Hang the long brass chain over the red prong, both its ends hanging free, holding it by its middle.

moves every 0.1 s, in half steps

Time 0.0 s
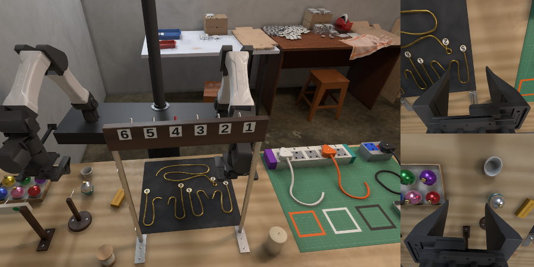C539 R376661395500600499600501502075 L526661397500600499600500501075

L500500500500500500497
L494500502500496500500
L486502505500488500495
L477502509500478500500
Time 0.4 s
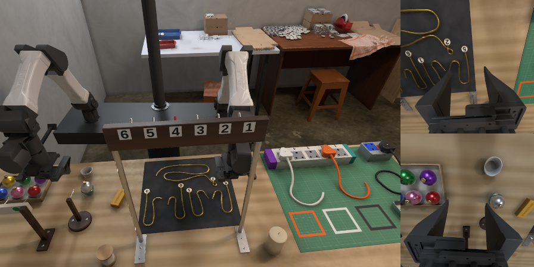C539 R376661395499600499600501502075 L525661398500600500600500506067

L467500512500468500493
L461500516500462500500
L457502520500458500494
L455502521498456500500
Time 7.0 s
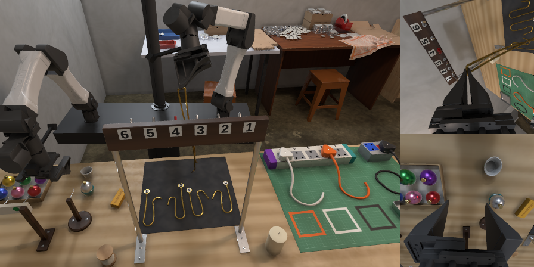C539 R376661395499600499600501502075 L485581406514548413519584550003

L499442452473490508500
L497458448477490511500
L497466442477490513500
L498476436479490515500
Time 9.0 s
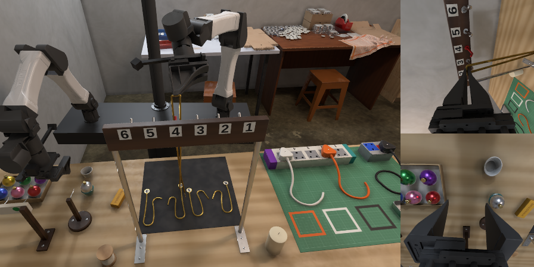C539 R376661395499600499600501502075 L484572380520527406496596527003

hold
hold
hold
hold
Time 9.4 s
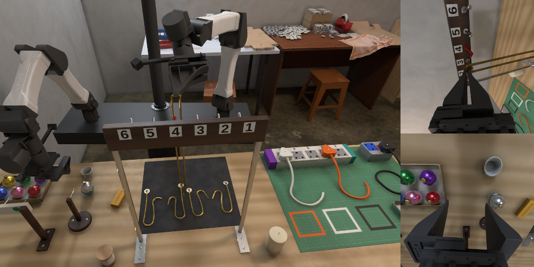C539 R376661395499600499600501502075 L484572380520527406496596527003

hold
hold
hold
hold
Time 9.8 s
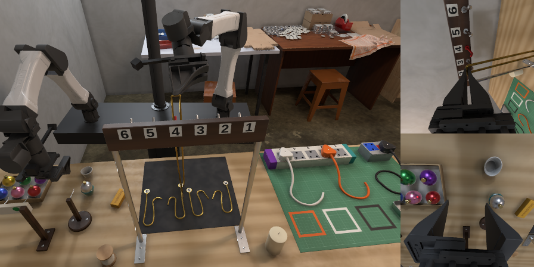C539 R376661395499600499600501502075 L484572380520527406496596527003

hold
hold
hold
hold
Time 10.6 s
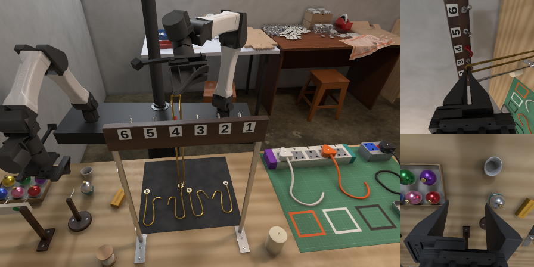C539 R376661395499600499600501502075 L484572380520527406496596527003

hold
hold
hold
hold
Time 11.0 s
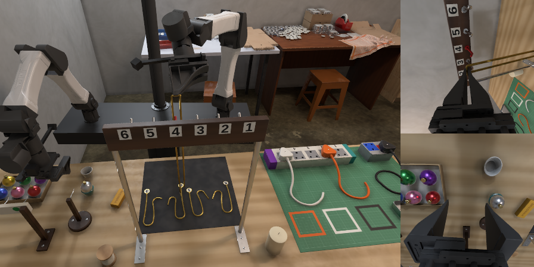C539 R376661395499600499600501502075 L484572380520527406496596527003

hold
hold
hold
hold
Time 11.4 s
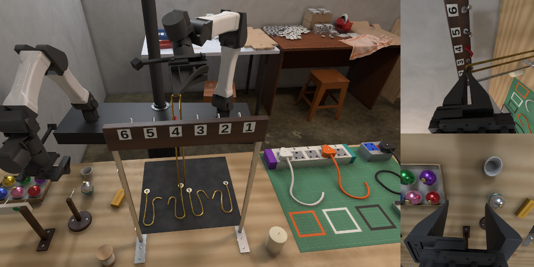C539 R376661395499600499600501502075 L484572380520527406496596527003

hold
hold
hold
hold
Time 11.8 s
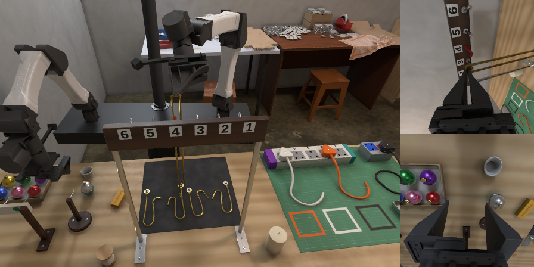C539 R376661395499600499600501502075 L484572380520527406496596526003

hold
hold
hold
hold
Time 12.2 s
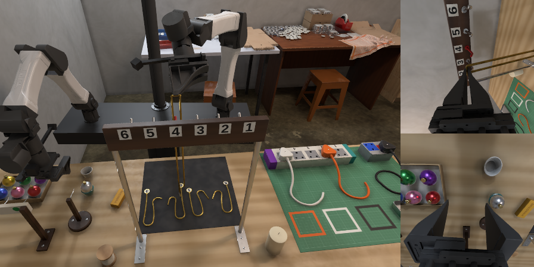C539 R376661395499600499600501502075 L484572380520527406496596526003

L498494496
L497498480
L498502464
L501504452
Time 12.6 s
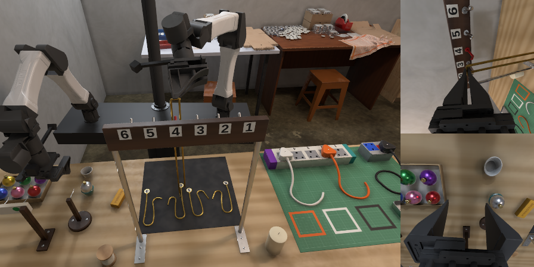C539 R376661395499600499600501502075 L484573376520527406496596526003

L503502450
L505498448
L505496450
L511496457
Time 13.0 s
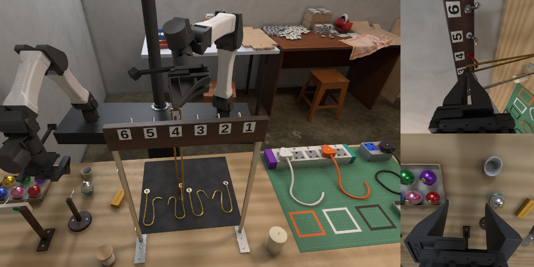C539 R376661395499600499600501502075 L485574367520527406495596526003

L516498465
L519502477
L519508489
L514516497
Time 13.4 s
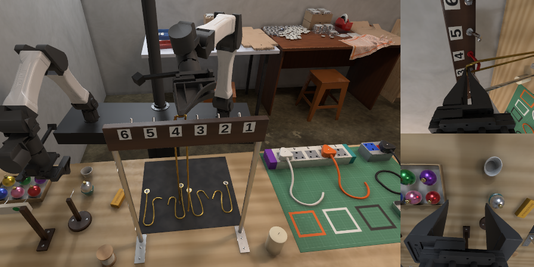C539 R376661395499600499600501502075 L489576363520527406495596526003

L508520500
L504520502
L500518502
L500512500
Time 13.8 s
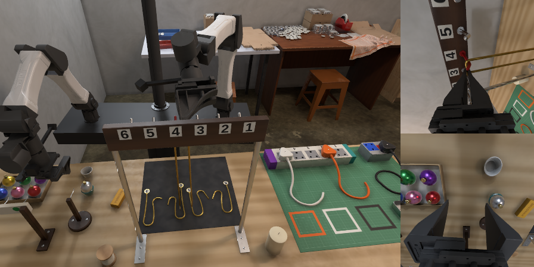C539 R376661395499600499600501502075 L489580364520527406495596526003

L500504500
hold
hold
hold
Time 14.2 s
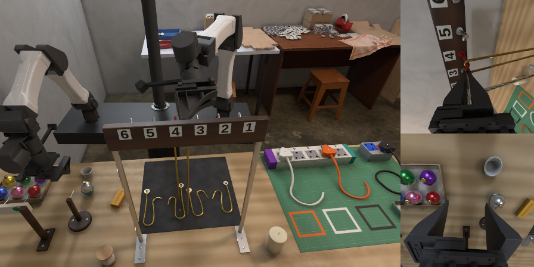C539 R376661395499600499600501502075 L489580364520526406495596526003

hold
hold
hold
hold
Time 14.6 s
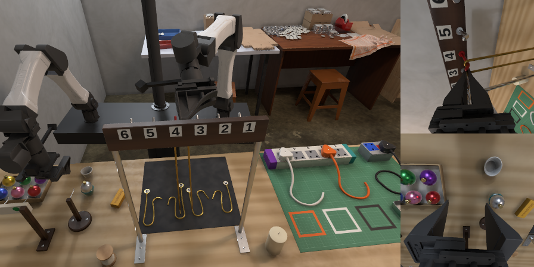C539 R376661395499600499600501502075 L489580364520526406495596526003

hold
hold
hold
hold
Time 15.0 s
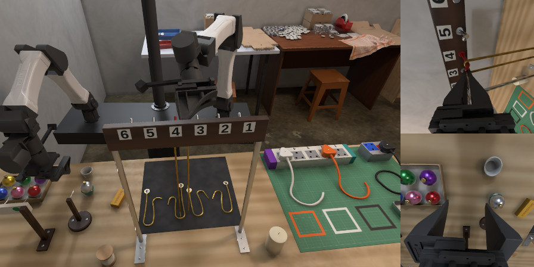C539 R376661395499600499600501502075 L489580364520526406495596526003

hold
hold
hold
hold
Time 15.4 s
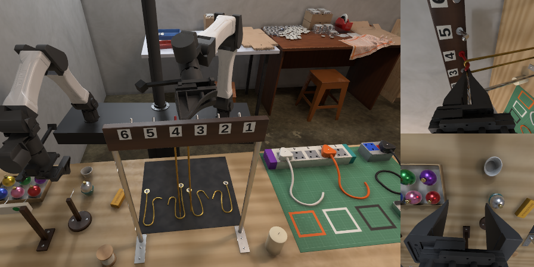C539 R376661395499600499600501502075 L489580364520526406495596526003

hold
hold
hold
hold
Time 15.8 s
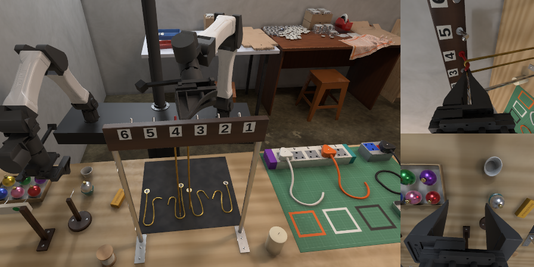C539 R376661395499600499600501502075 L489580364520526406495596526003

hold
hold
hold
hold
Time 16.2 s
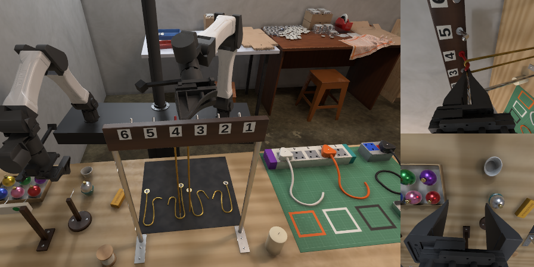C539 R376661395499600499600501502075 L489580364520526406495596526003

hold
hold
hold
hold
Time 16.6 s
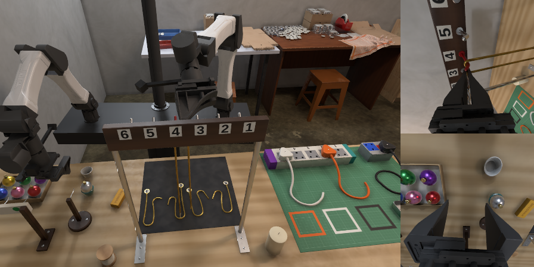C539 R376661395499600499600501502075 L489580364520526406495596526003

hold
hold
hold
hold
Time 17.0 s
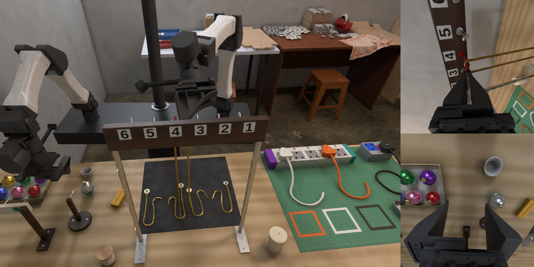C539 R376661395499600499600501502075 L489580364520526406495596526003

hold
hold
hold
hold
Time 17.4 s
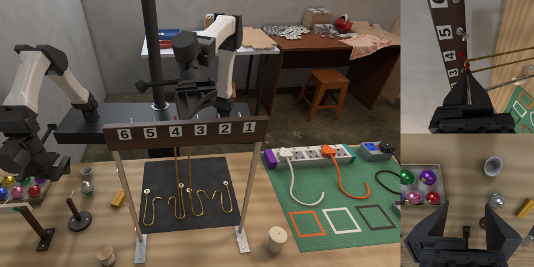C539 R376661395499600499600501502075 L489580364520526406495596526003

hold
hold
hold
hold
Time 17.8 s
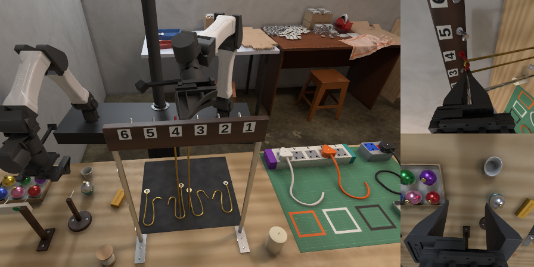C539 R376661395499600499600501502075 L489580364520526406495596526003

hold
hold
hold
hold
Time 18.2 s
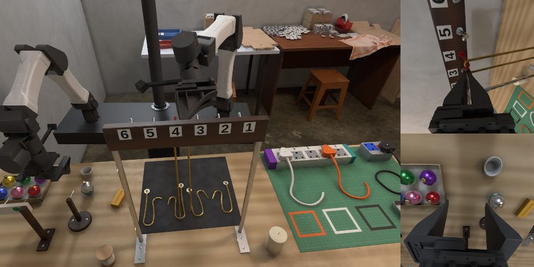C539 R376661395499600499600501502075 L489580364520526406495596526003

L500498500498500500540
L500498500498500500540
L502498500500500500537
hold
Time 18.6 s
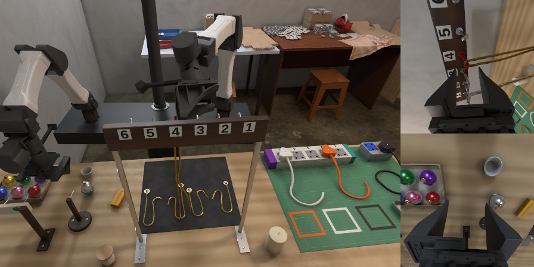C539 R376661395499600499600501502075 L489580364520526406495596526045

hold
hold
L499498510500500500507
L499500526
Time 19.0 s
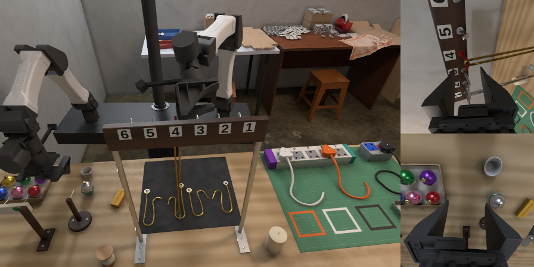C539 R376661395499600499600501502075 L489580364519526405495597525052

L497504544500500500513
L496504562
L506506570500498500506
L526508572
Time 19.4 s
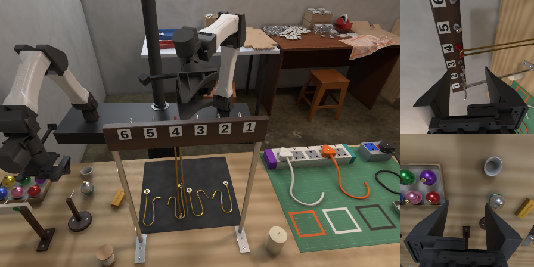C539 R376661395499600499600501502075 L489581376520526405495597525071

L550512569
L572514564
L581518561500500500503
L577518555
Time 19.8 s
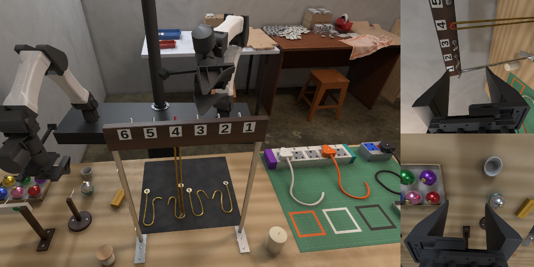C539 R376661395499600499600501502075 L502583387520525405494597524074

L563518546502502498500
L548514533
L529512522
hold
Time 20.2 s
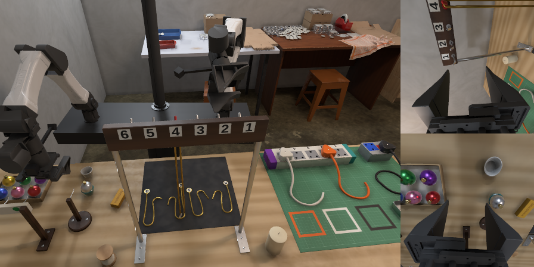C539 R376661395499600499600501502075 L511584393520525405494597525074

L504506504
hold
hold
L500504502
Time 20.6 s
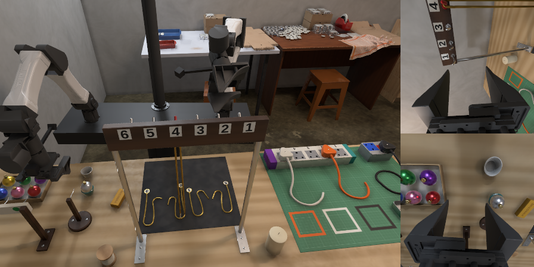C539 R376661395499600499600501502075 L511584393520525405494597525074

hold
hold
hold
hold
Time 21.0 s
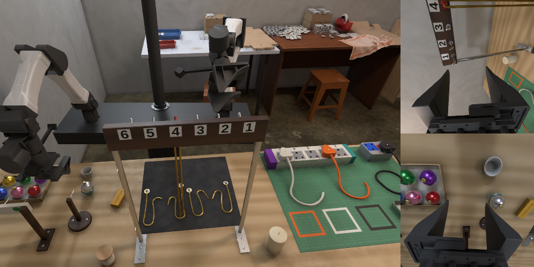C539 R376661395499600499600501502075 L511584393520525405494597525074

hold
hold
hold
hold
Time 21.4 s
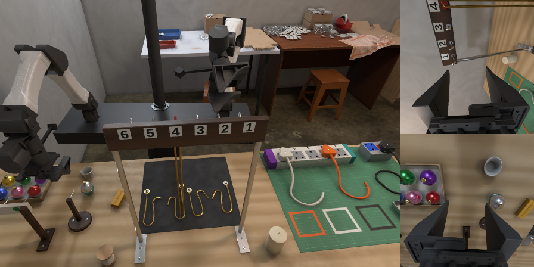C539 R376661395499600499600501502075 L511584393520525405494597525074

hold
hold
hold
hold
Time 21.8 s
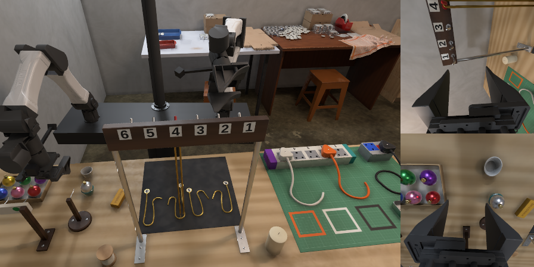C539 R376661395499600499600501502075 L511584393520525405494597525074

hold
hold
hold
hold
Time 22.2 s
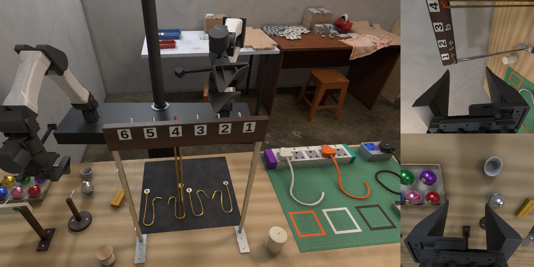C539 R376661395499600499600501502075 L511584393520525405494597525074

hold
hold
hold
hold
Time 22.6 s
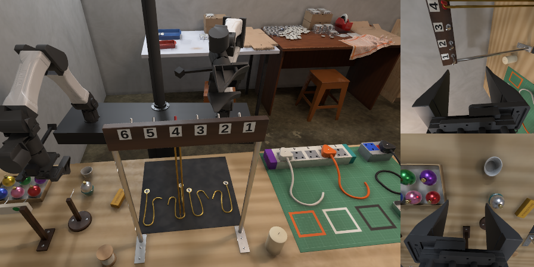C539 R376661395499600499600501502075 L511584393520525405494597525074

done
